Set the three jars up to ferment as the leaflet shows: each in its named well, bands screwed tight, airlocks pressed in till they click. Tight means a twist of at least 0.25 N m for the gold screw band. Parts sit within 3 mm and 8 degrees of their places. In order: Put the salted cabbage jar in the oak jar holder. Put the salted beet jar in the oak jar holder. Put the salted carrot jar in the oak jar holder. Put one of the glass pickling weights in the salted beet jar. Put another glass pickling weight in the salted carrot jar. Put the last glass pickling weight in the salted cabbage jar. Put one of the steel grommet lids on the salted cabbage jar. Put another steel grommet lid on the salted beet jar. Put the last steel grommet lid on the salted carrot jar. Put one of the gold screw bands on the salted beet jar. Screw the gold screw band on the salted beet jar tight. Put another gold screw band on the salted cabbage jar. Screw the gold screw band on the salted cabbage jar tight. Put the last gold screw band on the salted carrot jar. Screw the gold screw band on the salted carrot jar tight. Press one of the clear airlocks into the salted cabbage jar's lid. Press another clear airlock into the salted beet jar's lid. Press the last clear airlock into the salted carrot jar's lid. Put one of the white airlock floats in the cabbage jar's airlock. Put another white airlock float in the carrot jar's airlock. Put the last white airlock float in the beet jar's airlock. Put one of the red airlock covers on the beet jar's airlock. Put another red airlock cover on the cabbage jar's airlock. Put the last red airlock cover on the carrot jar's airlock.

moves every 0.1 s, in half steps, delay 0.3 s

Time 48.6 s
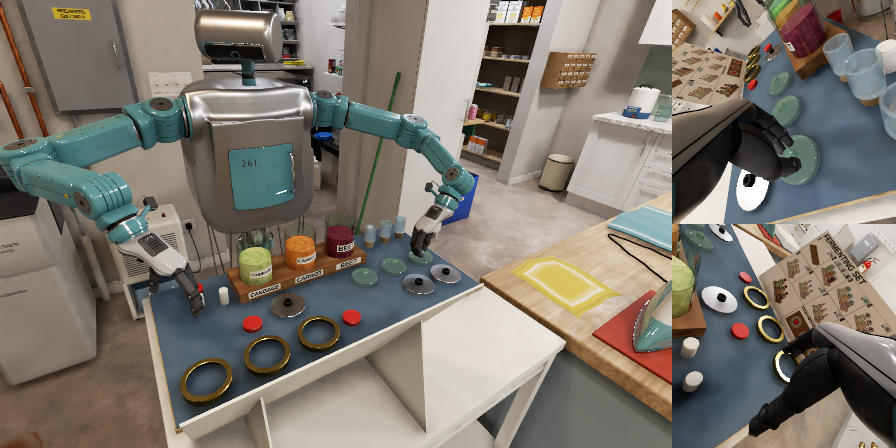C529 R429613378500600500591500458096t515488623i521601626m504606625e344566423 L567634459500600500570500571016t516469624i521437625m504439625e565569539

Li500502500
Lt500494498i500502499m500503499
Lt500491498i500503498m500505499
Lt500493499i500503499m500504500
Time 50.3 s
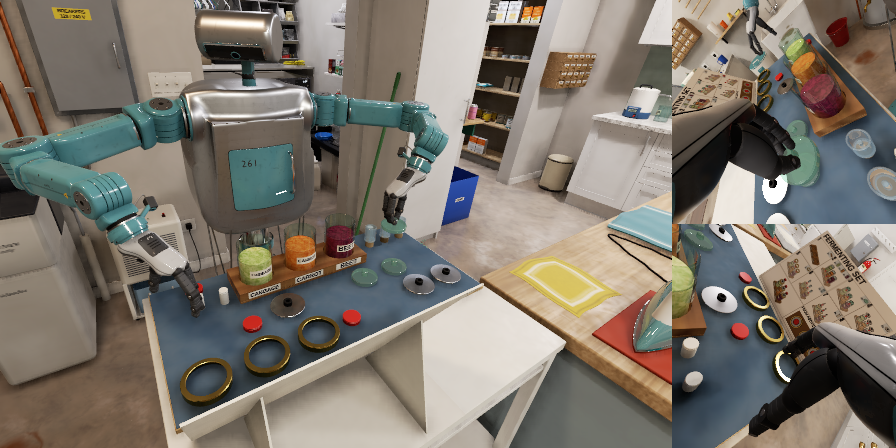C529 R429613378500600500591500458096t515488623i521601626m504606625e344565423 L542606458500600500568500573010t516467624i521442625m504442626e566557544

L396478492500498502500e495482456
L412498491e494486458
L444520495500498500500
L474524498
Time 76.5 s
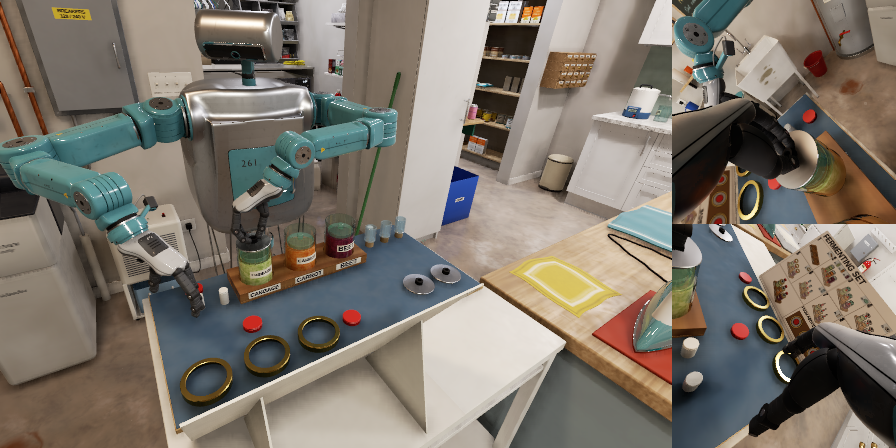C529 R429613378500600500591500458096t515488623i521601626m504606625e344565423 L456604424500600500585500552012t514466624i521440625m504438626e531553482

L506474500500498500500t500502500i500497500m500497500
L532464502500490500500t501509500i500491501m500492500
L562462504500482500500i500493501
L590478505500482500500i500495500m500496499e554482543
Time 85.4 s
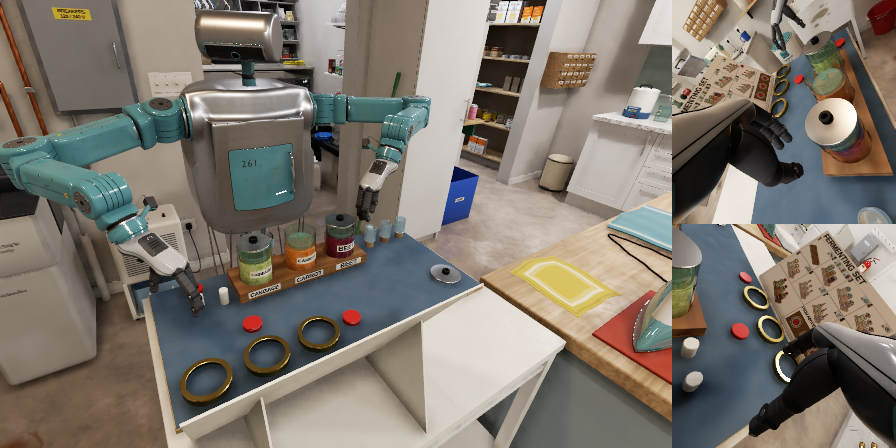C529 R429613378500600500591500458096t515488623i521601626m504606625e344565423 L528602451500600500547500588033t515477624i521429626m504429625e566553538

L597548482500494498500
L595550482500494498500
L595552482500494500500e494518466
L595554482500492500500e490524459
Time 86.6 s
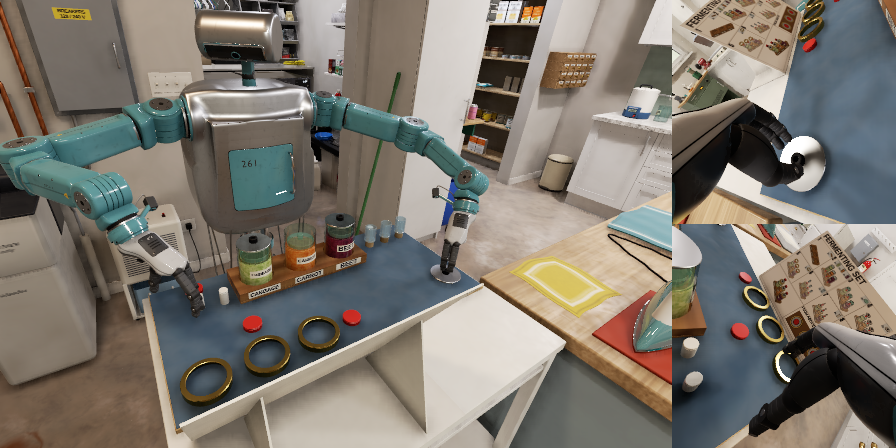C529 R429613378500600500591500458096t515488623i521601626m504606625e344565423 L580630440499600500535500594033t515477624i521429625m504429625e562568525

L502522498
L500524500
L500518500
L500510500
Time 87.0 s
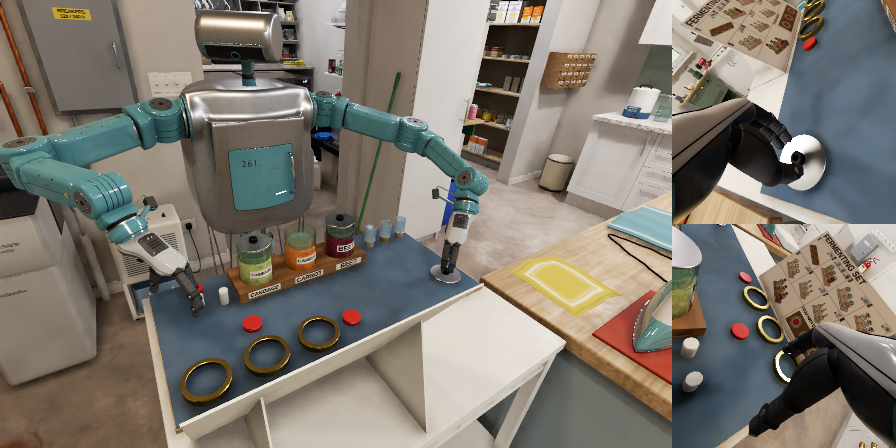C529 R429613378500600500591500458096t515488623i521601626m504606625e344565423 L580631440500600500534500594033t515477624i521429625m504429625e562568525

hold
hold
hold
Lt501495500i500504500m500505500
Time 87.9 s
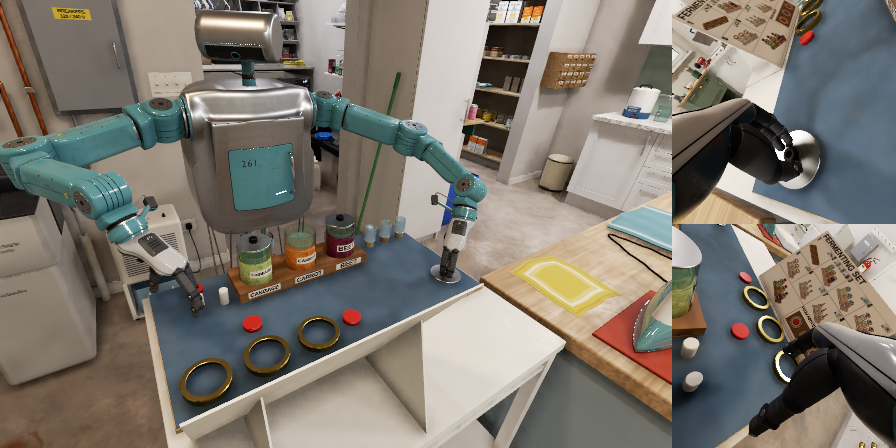C529 R429613378500600500591500458096t515488623i521601626m504606625e344565423 L580635440500600500534500594024t515473624i521433625m504434625e561570524

Lt500496500i500504500m500505500
Lt500496500i500504500m500505500
Lt500501500i500504501m500501500
Li500504500
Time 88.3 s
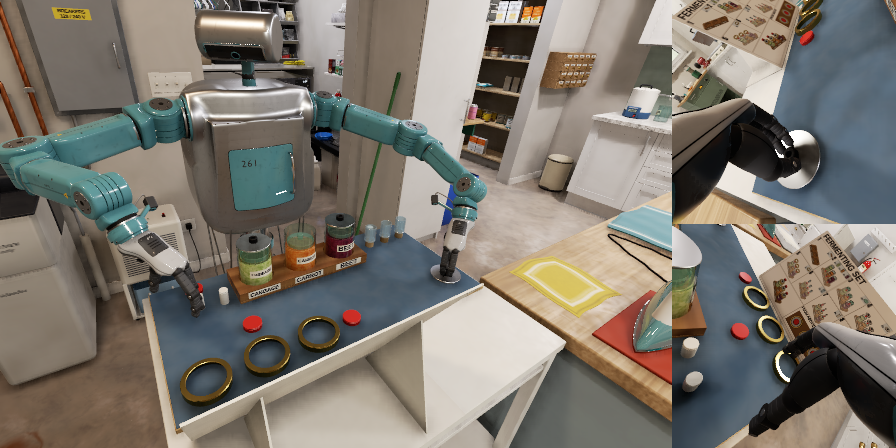C529 R429613378500600500591500458096t515488623i521601626m504606625e344565423 L580635440500600500534500594017t515469625i521436625m504439626e561570524

Lt500495498i500501499m500503498
Lt501487497i499504498m500505498
Lt501485496i499504498m500505498
Lt501487497i499506498
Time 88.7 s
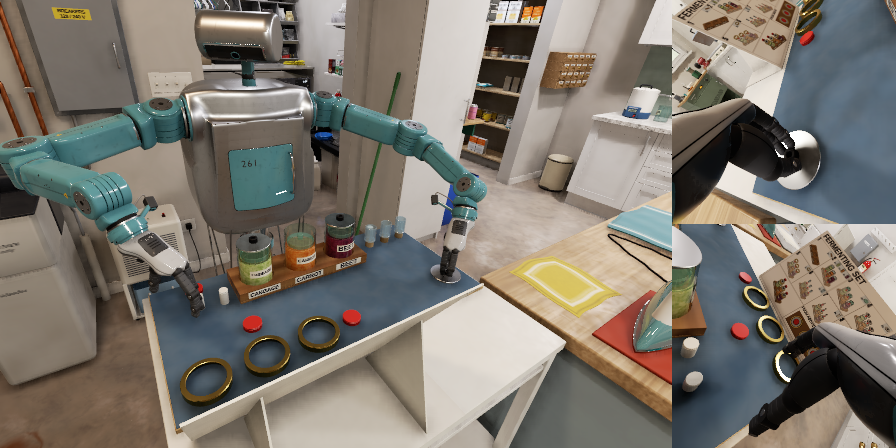C529 R429613378500600500591500458096t515488623i521601626m504606625e344565423 L580635440500600500534500594015t515470625i521440626m504440626e561570524

L500492500t500489497m500506498
L498474500
L484450499
L462426500
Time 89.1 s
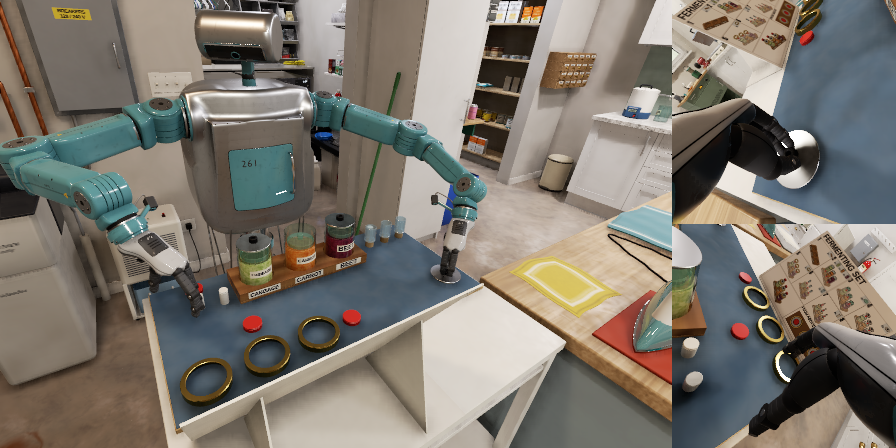C529 R429613378500600500591500458096t515488623i521601626m504606625e344565423 L580634440500600500534500594012t516467624i521439625m504440626e561570524

L440420498
L424426498t500488496i500507497e510454529
L412438497t500486495i500508497m501507497
L406446499500502500500t500484495i500509497
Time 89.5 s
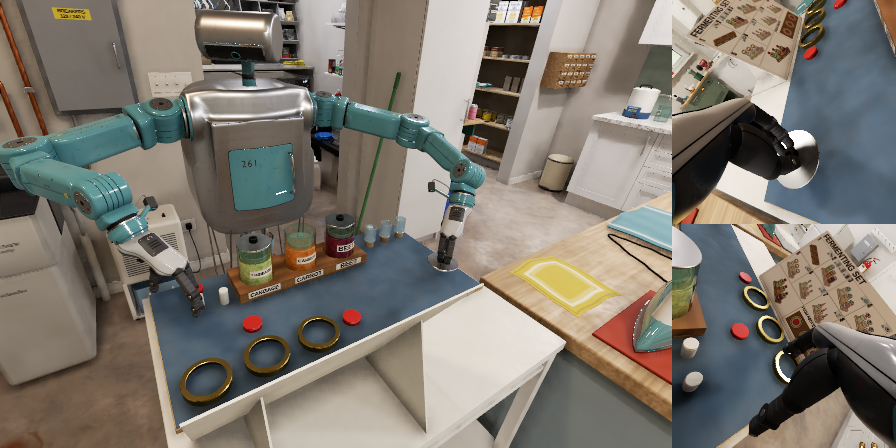C529 R429613378500600500591500458096t515488623i521601626m504606625e344565423 L575623440500600500534500594012t516467624i521439625m504440626e563565528

L402452498i499508498
L398456498
L396462498m500508497
L396468498e495472480
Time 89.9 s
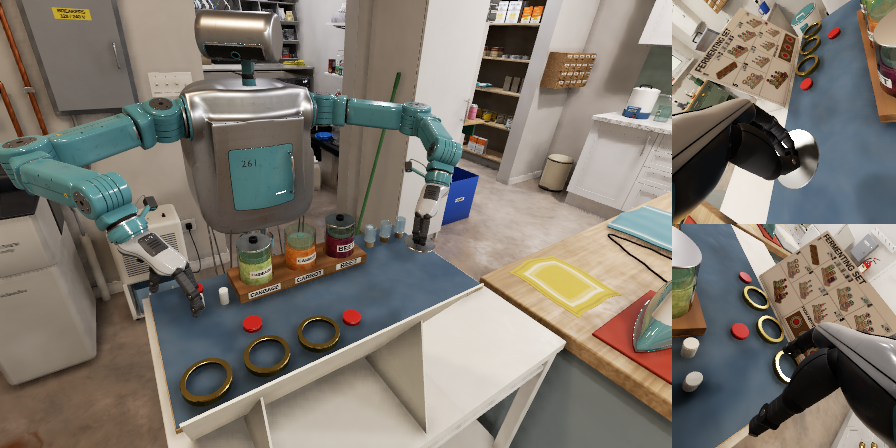C529 R429613378500600500591500458096t515488623i521601626m504606625e344565423 L556610440501600500535500594011t515467624i521441625m504440626e565557533

L396470496
L394472496500502502500
L392476498
L392480498
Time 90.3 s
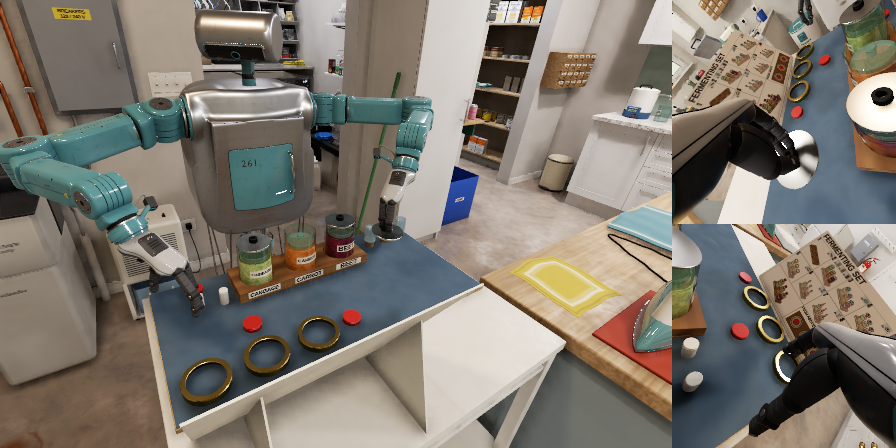C529 R429613378500600500591500458096t515488623i521601626m504606625e344565423 L531601440501600500535500594011t515466624i521440625m504440626e564550530

L392484498
L392488498e475478440
L392494498500502502500e470480436
L392502498e462488430
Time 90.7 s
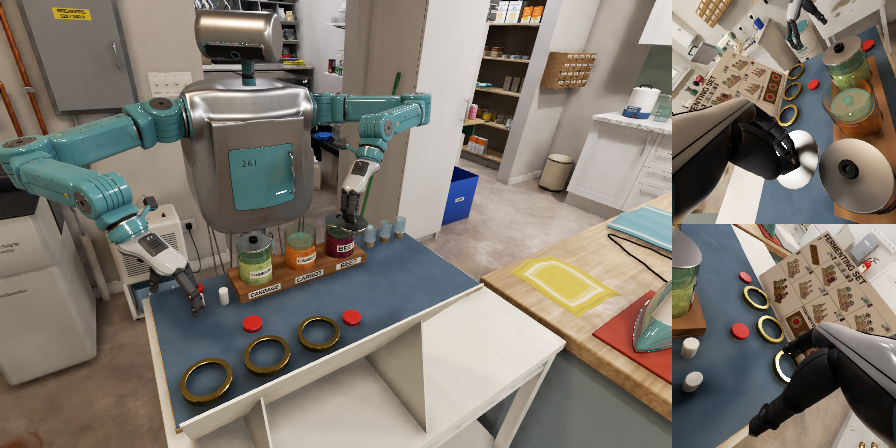C529 R429613378500600500591500458096t515488623i521601626m504606625e344565423 L508597439500600500536500593011t515466624i521440625m504440626e561547520

L408510497e462496436
L438522498
L468522500
L488514501t500490497i500505498m500507497
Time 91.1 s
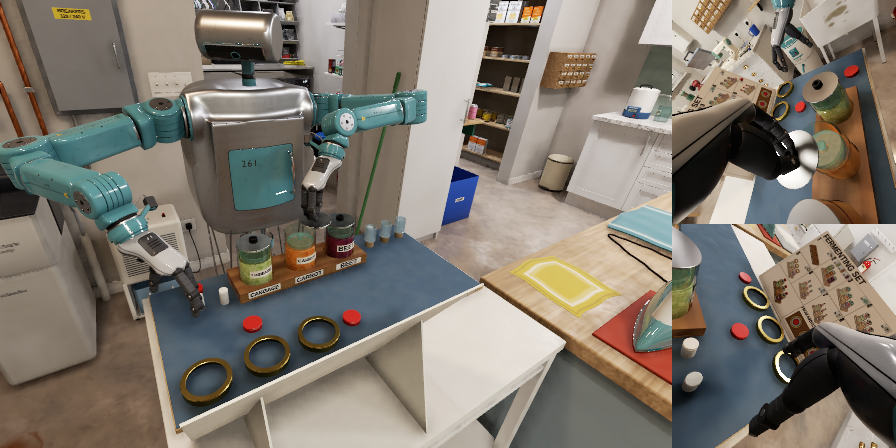C529 R429613378500600500591500458096t515488623i521601626m504606625e344565423 L488597439500600500537500593011t515466624i521440625m504440626e556544509

hold
hold
hold
L500504500
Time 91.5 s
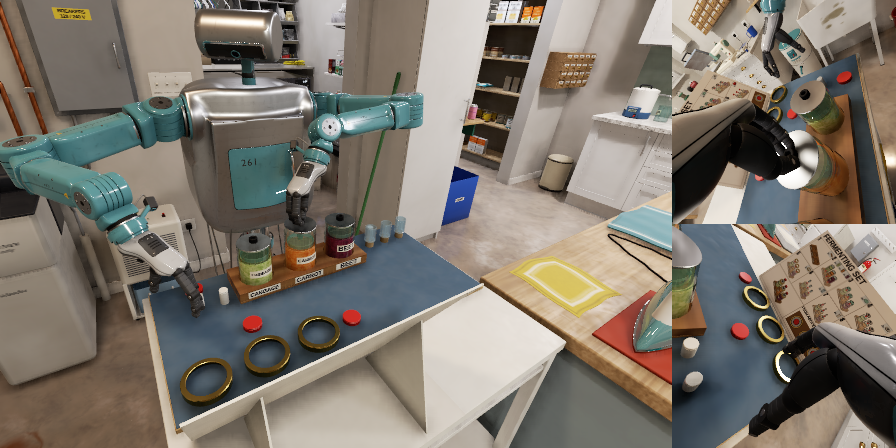C529 R429613378500600500591500458096t515488623i521601626m504606625e344565423 L482600439499600500537500593011t515467624i521440625m504440626e552545503

L500512500
L498520500
L498522500
L500514500
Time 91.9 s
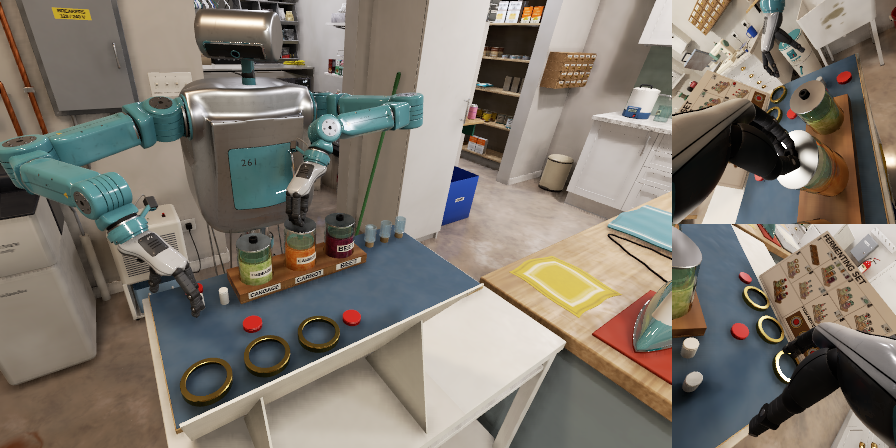C529 R429613378500600500591500458096t515488623i521601626m504606625e344565423 L482601439499600500537500593012t515467624i521440625m503440626e552546503

hold
hold
hold
L500500500500500498500t500495499i500502500m501503499
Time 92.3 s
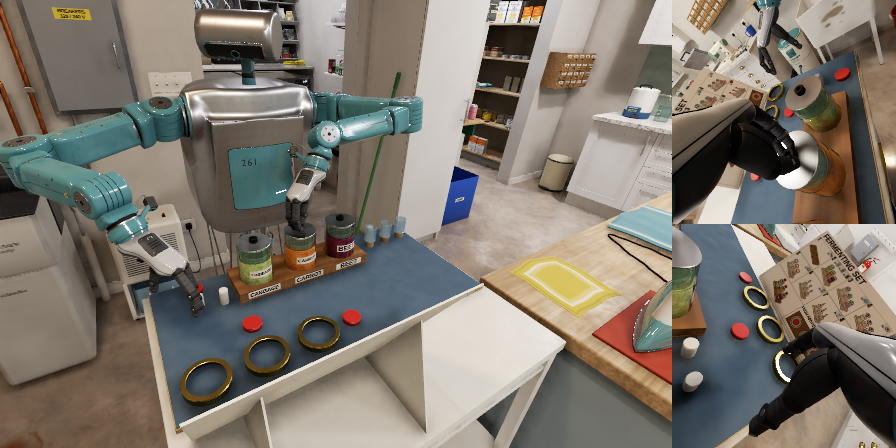C529 R429613378500600500591500458096t515488623i521601626m504606625e344565423 L482604439499600500537500593012t515467624i521440625m503440626e552548502

Lt501500500i500501500m500501500
L500498500t500501500i500499500m500499500
L500494500t500501500i500498500m500498500
L500484500t500501500i500497500m500497500
L502474496500498500500t500502500i500497500m500497500
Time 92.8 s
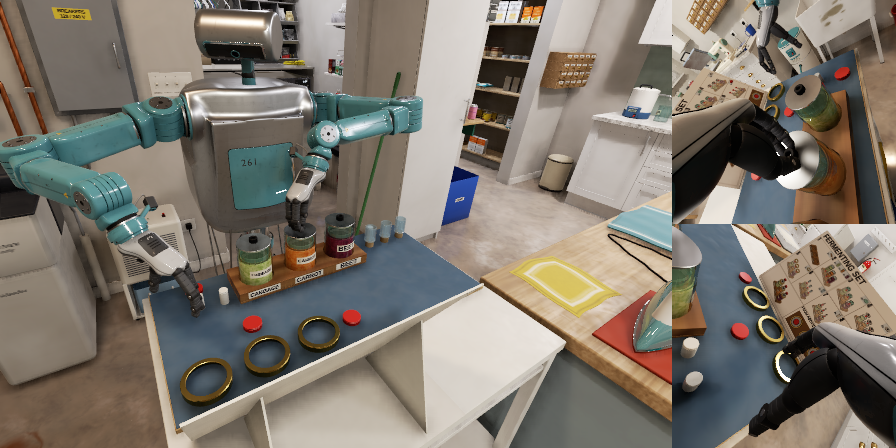C529 R429613378500600500591500458096t515488623i521601626m504606625e344565423 L482604439500600500537500593014t515469625i521439625m503440626e551548502

L510466473500486500500t500508500i500492500m500491500
L515466443500474500500t500513499i500486500m500487499
L523486415500470500500t500516499i500482500m500483499e468486462
L528510401500474500500t500518500i500481500m501483499
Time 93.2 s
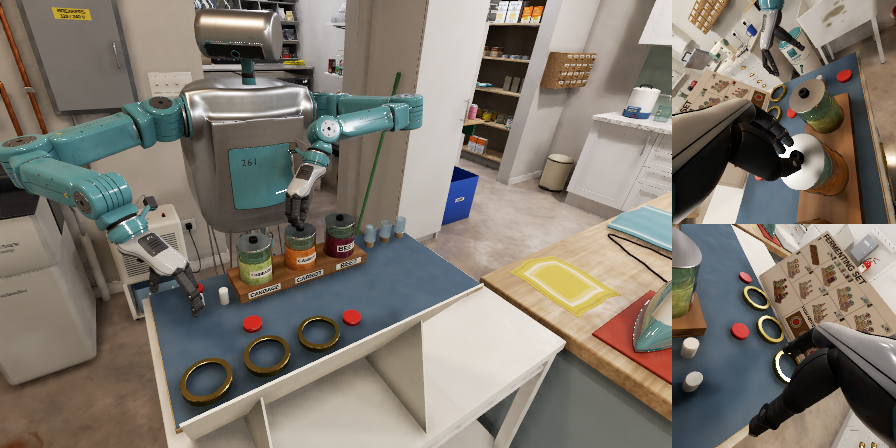C529 R429613378500600500591500458096t515488623i521601626m504606625e344565423 L482600438500600500535500594019t515470625i521436625m503437626e551546502

L530528396500478500500t500518500i500482500m501482500
L528538397498478500500t500518500i500482500m500483500
L528546401498480500500t500518499i500486500m500482500
L528552403498480500500t500515499i500491500m500485500e447534453
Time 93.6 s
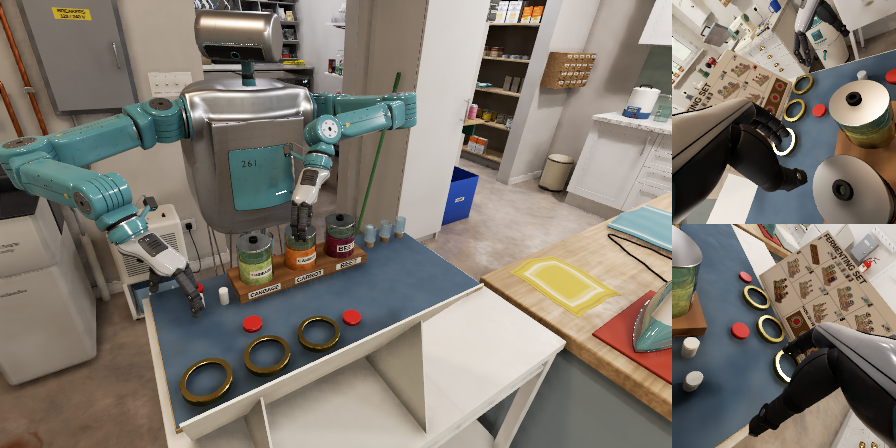C529 R429613378500600500591500458096t515488623i521601626m504606625e344565423 L487599420500600501516499599058t515489624i521415625m504417625e545544495

L527562407498480500500i500494499e439538452
L525570413498480498500
L521580423496480498500i500497499
L518586435496478498500e422572467
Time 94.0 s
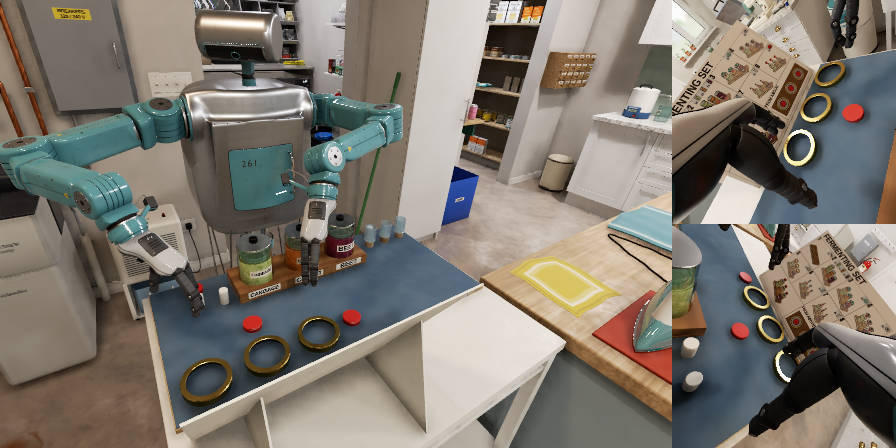C529 R429613378500600500591500458096t515488623i521601626m504606625e344565423 L492609399499600501501499600096t515511623i521397625m504395626e535551485

L512576459498482498500e435568480
L505560482498486500500e458552492
L502532494
L500512498
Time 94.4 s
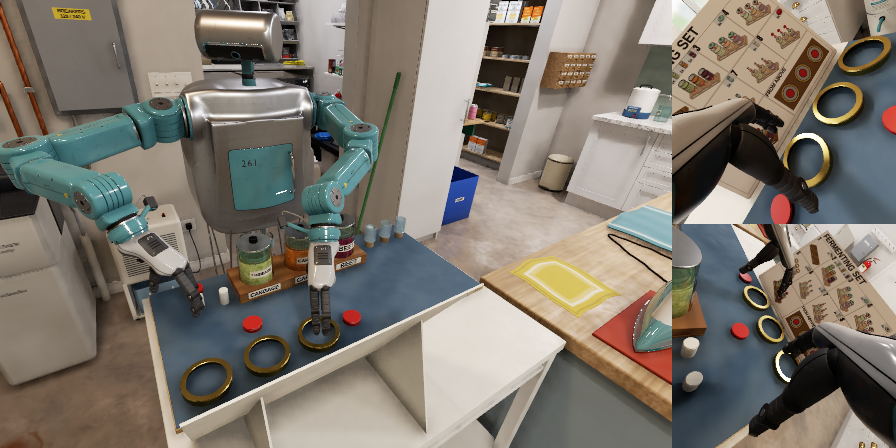C529 R429613378500600500591500458096t515488623i521601626m504606625e344565423 L497627383500600501484499599096t515512623i521394624m504393626e516566476

hold
L500502500500500498500
hold
hold
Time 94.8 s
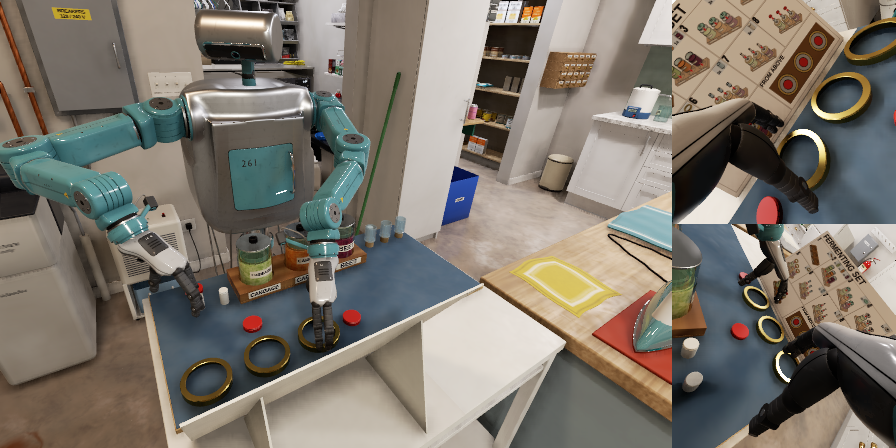C529 R429613378500600500591500458096t515488623i521601626m504606625e344565423 L497631383499600500481500598096t515512623i521394624m504393626e513570476

L498512500
L498524498
L498530500
L498526500
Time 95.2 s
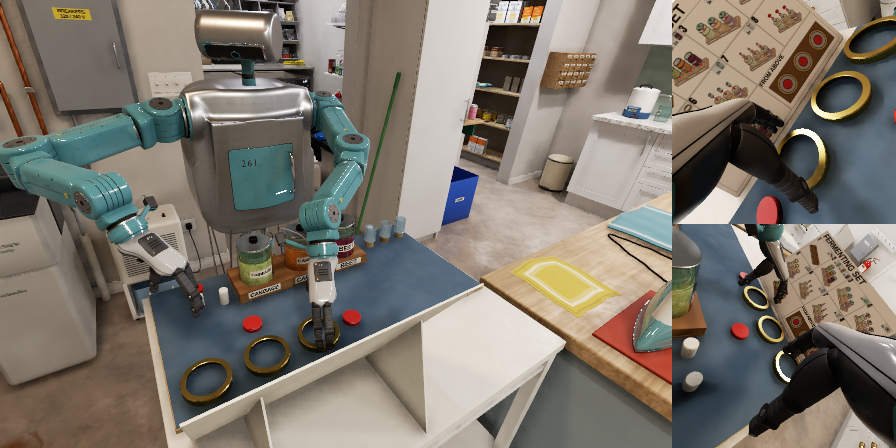C529 R429613378500600500591500458096t515488623i521601626m504606625e344565423 L497631383500600500481500598096t515512623i521394624m504393626e513570476

L500514500
hold
hold
hold
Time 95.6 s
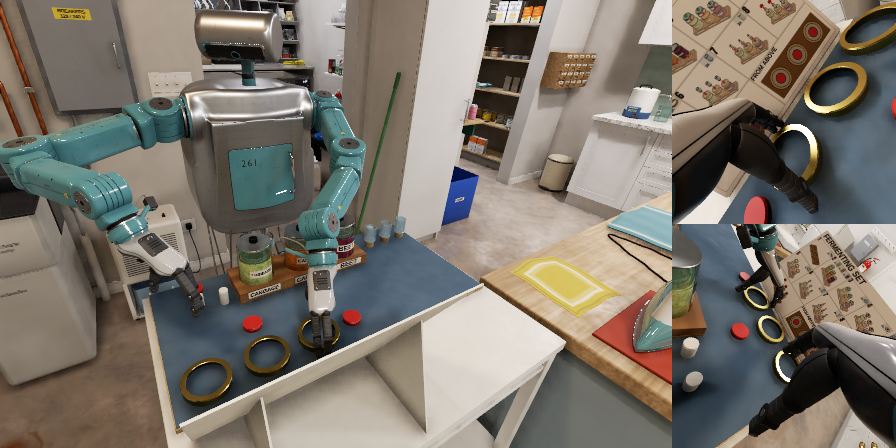C529 R429613378500600500591500458096t515488623i521601626m504606625e344565423 L496637383500600500481500598096t515512623i521394624m504393626e511573476

Lt500492502i500505502m500506500
Lt500486501i500511501m500511499
Lt500486501i500511501m500511500
Li500511500m500511500
Lt501501502i500499500m500499500
L500502500t500496502i499501501m500499500
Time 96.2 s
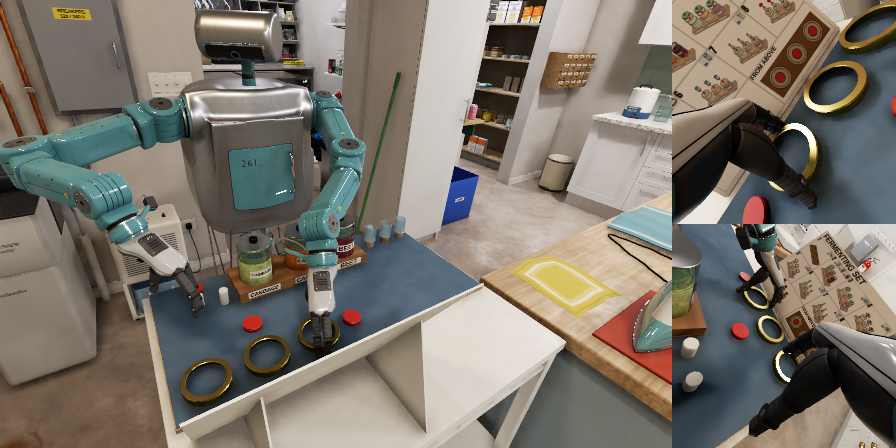C529 R429613378500600500591500458096t515488623i521601626m504606625e344565423 L497637383500600500481500598092t515506624i521400626m504399625e511573476

Lt500490502i499504502m500501500
Li500506502
L500490500500496500500t500490501i500508501m500504500
L500474502500490500500t500491501
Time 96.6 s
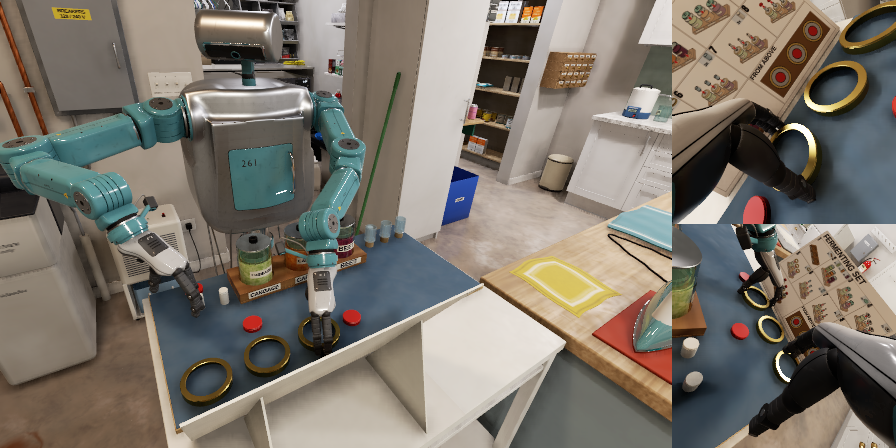C529 R429613378500600500591500458096t515488623i521601626m504606625e344565423 L497637383500600500481500598086t515503625i521403626m504402625e511573476

L501450514500480500500m500504500
L504424534500464500500t500490501m500504500
L509414555500456500500
L512418571500456500500e561446520
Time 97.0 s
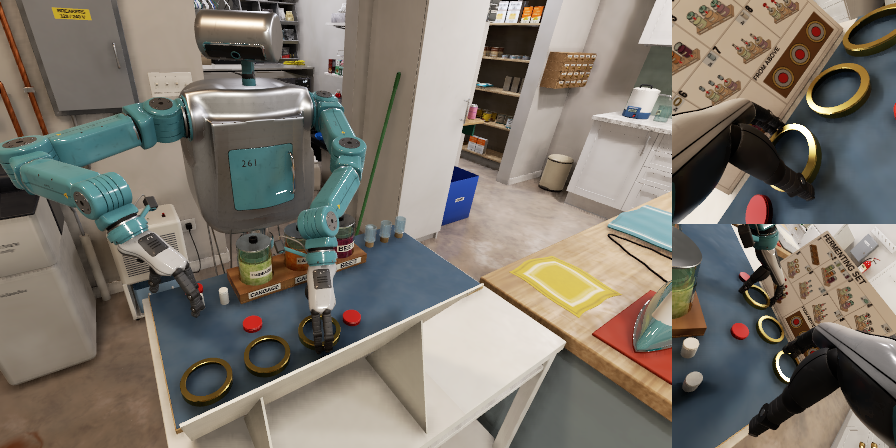C529 R429613378500600500591500458096t515488623i521601626m504606625e344565423 L497635383500600500478500598083t515502626i521404626m504403625e512572476

L513430583502458500500e557450523
L513438591502460500500
L512444597502462500500
L514450599502462500500
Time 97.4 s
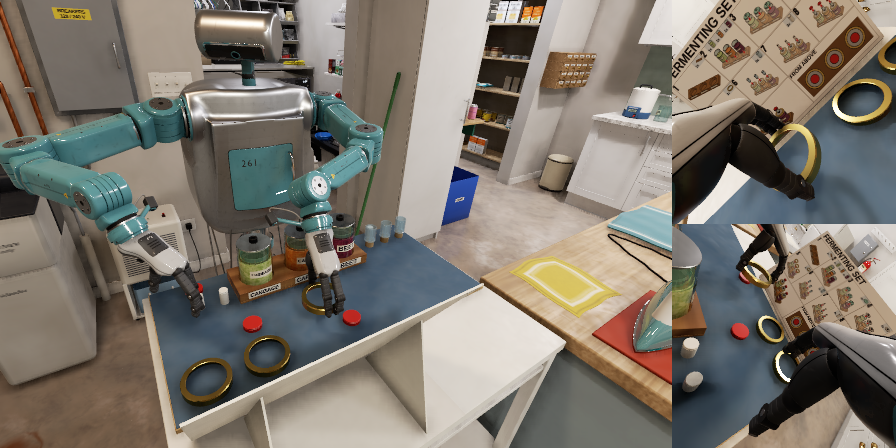C529 R429613378500600500591500458096t515488623i521601626m504606625e344565423 L499616395500600499448501586083t515502625i521404626m504404625e527560480

L514458601504462500500
L514462603504462500500e534474528
L514466605504462500500e528450528
L516470605502458500500e520430527
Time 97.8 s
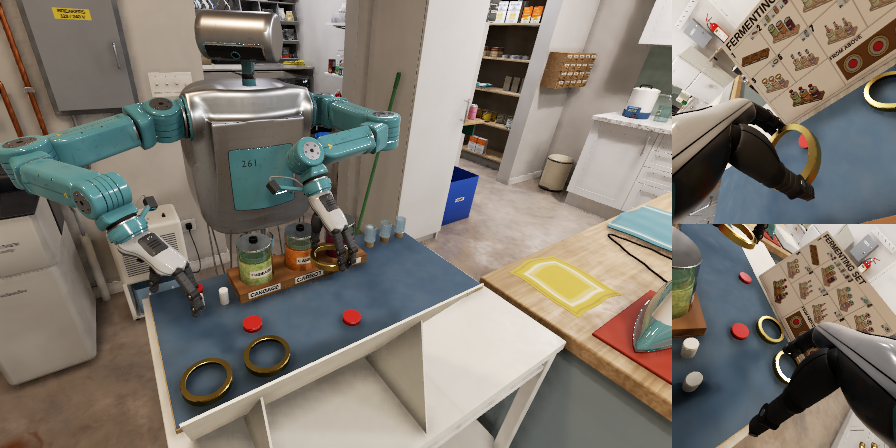C529 R429613378500600500591500458096t515488623i521601626m504606625e344565423 L501606413500600498429501570083t515502625i521404626m504404625e534555485

L516480607504452500500e516432527
Re500502500 L514490609504444500500e507434522
L513502591504444500500e493438514
L507514556504452500500e482450501
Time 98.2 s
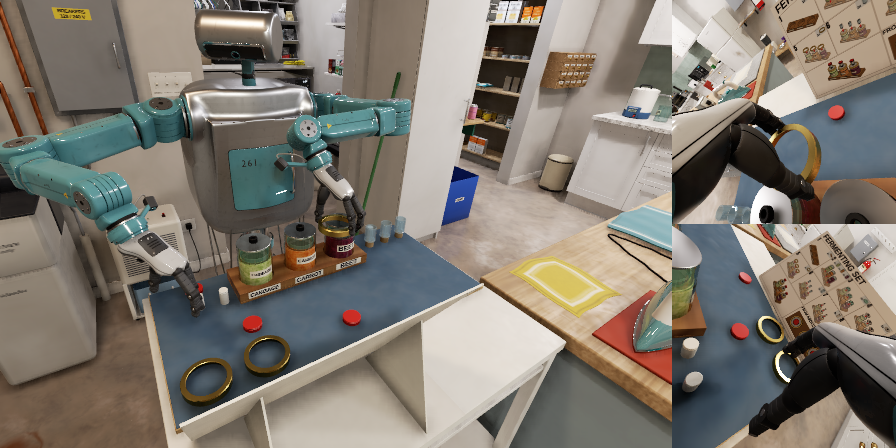C529 R429613378500600500591500458096t515488623i521601626m504606625e344565423 L505599435500600498412501547083t515502625i521404626m504404625e541546491

L502516526504466500500e478468493
Le490488495
L500502502502496500500i499508501m501505501
hold
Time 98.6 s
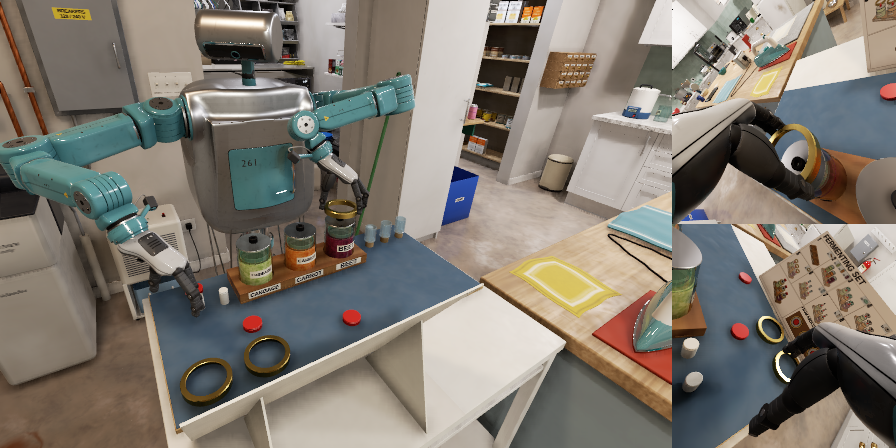C529 R429613378500600500591500458096t515488623i521601626m504606625e344565423 L507599454500600499400500508083t515502625i521404626m504404625e540532494

hold
hold
hold
hold
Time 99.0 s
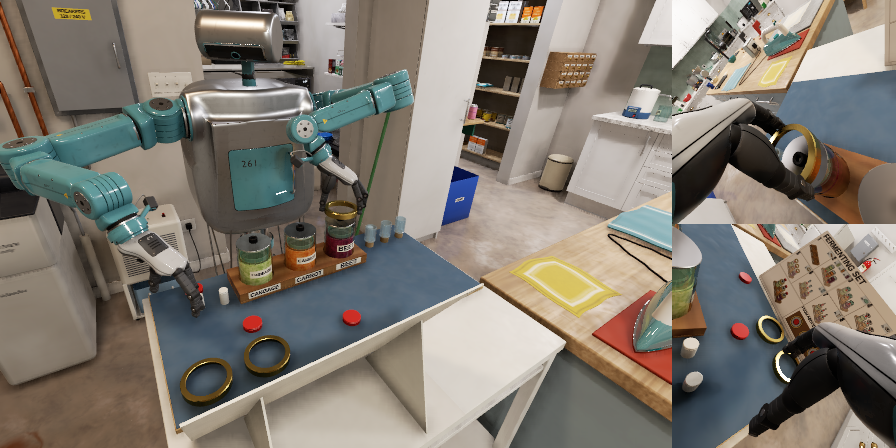C529 R429613378500600500591500458096t515488623i521601626m504606625e344565423 L508600454500600500400500504083t515502625i521405626m504404626e539532494

L498500500
hold
hold
hold
L500514496504500498500e488496491
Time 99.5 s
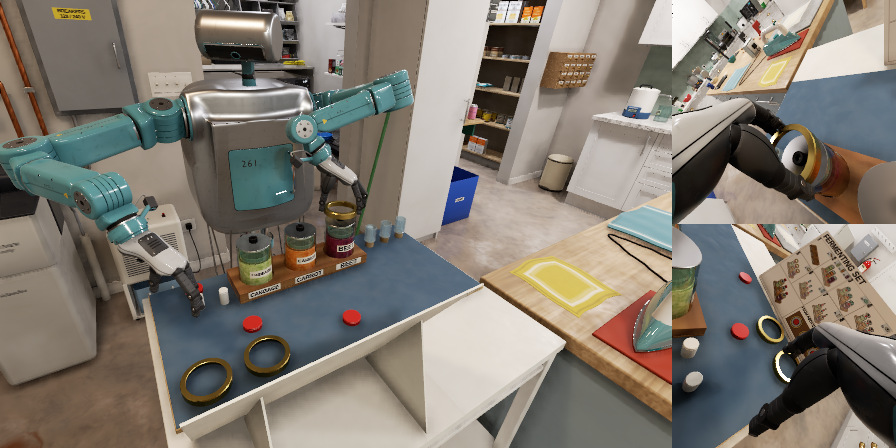C529 R429613378500600500591500458096t515488623i521601626m504606625e344565423 L507600454500600500400500504083t515502625i521405626m504404626e539532493

L500526494508500496500e477488485
L500528496506498496500
L498522498
L500516500500500500500
L500512500500504500500
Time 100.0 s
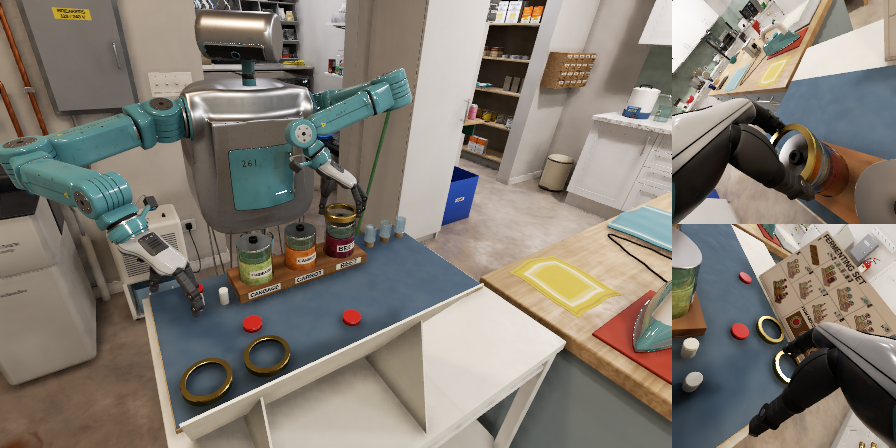C529 R429613378500600500591500458096t515488623i521601626m504606625e344565423 L507603454501600503400501504083t515502625i521405626m504404626e537531492

L500506500500520500500
L500502500498538502500
L500502502498556502500
L498502502498570502500e536486540
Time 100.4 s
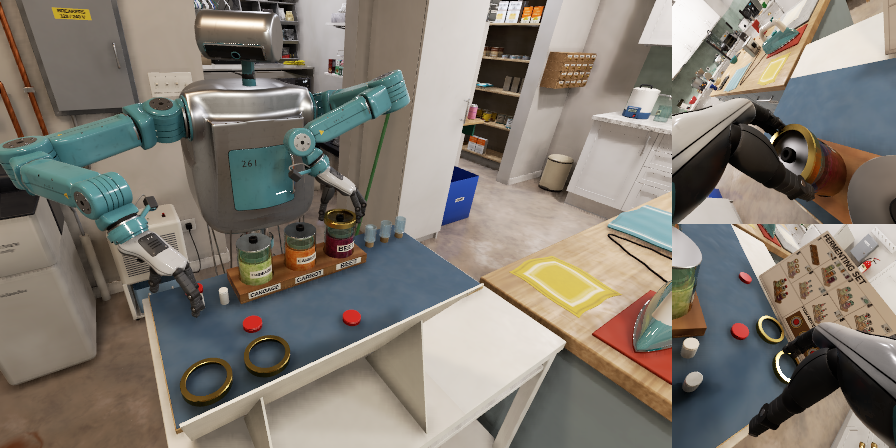C529 R429613378500600500591500458096t515488623i521601626m504606625e344565423 L507606453502600504400502505083t515502625i521405626m504404626e536532490

L498502502498576502500e549498551
L500500502498576504500
L500502502498576504500
L500502502500578504500
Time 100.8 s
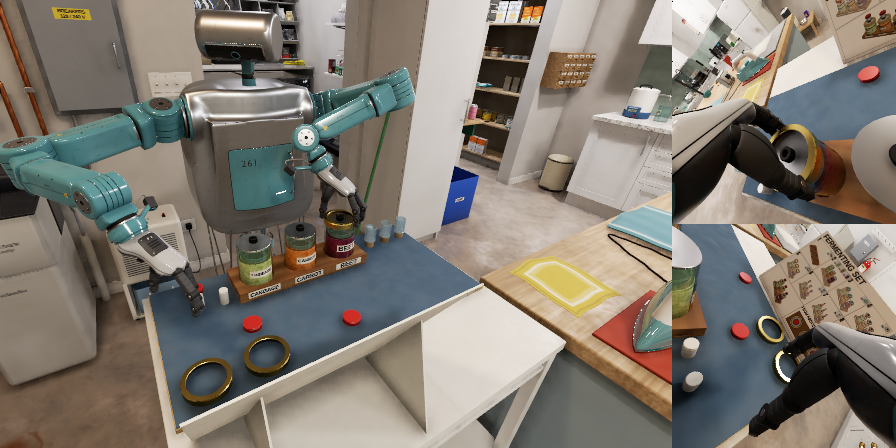C529 R429613378500600500591500458096t515488623i521601626m504606625e344565423 L507607454502600502409501542083t515503625i521405626m504404626e541531496

L500502502500578504500e544506577
L500502502500576502500
L500500500500576500500
L502502500502576500500t499490501i500507501m500503500
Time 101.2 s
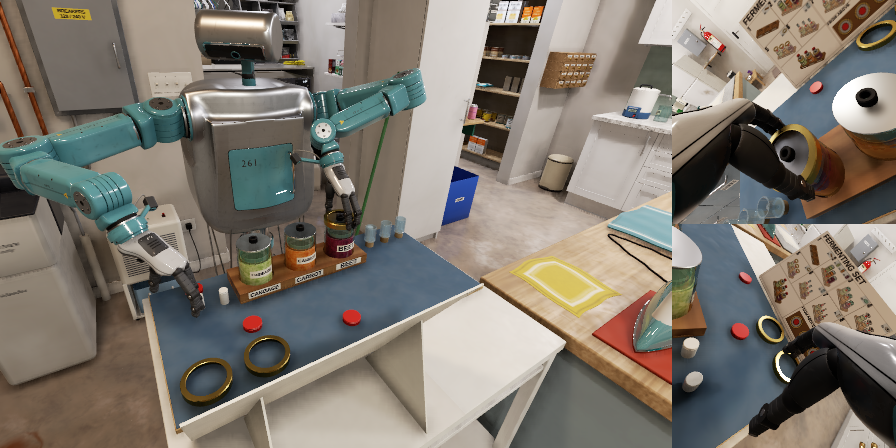C529 R429613378500600500591500458096t515488623i521601626m504606625e344565423 L507607454501600500446500584083t515503625i521405626m504405626e553533509

L502502502502576502500e513494549
L502502502502576502500
L502502500500572500500e507508520
L502502500500566500500e509524511
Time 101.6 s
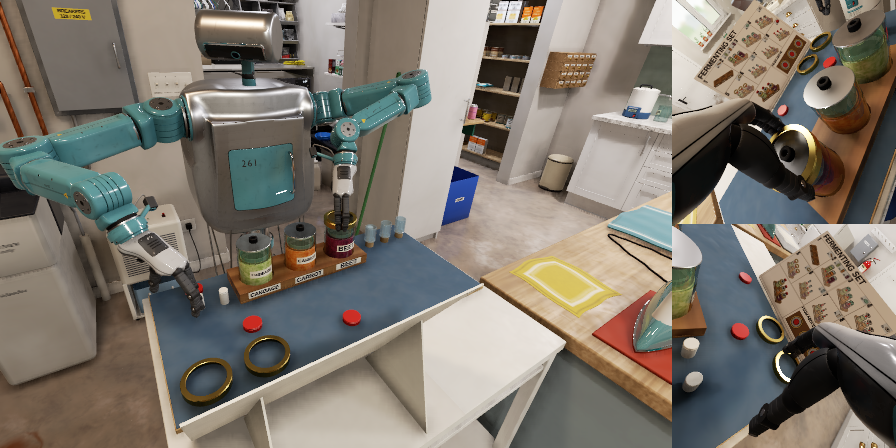C529 R429613378500600500591500458096t515488623i521601626m504606625e344565423 L507607454501600500500500600083t515503625i521405626m504405626e559534524

L502502500502564500500
L502500498502566500500
L502500498502570500500
L502502500502574502500
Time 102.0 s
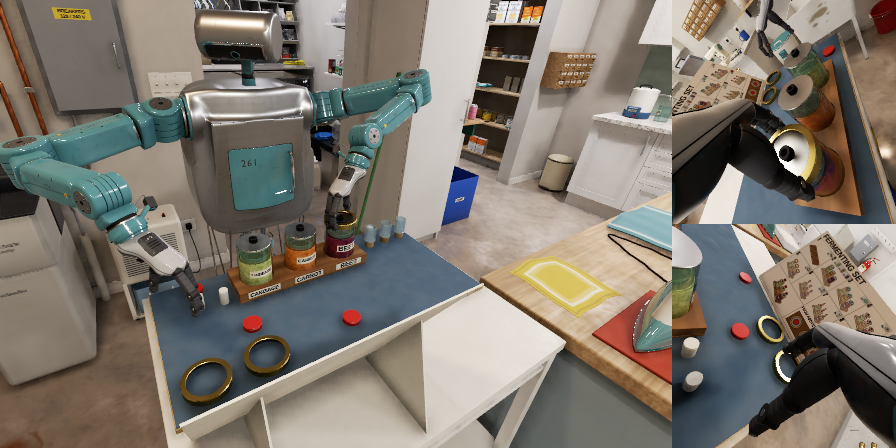C529 R429613378500600500591500458096t515488623i521601626m504606625e344565423 L507607455500600499555500584083t515503625i521405626m504405626e562536529

L502502500502578500500
L500500500502578500500
L500500498502578500500e481520441
L500502498502578500500t497490501m501504500
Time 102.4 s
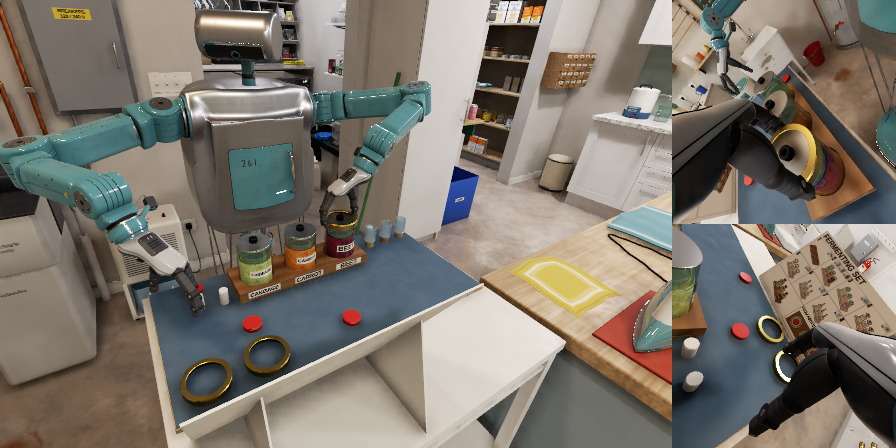C529 R429613378500600500591500458096t515488623i521601626m504606625e344565423 L507607455500600499589500546083t516503625i522405626m504404626e562545524

L500500498502578498500
L500500498502578498500e466508432
L500500498502580498500
L500500498502580498500e460502438
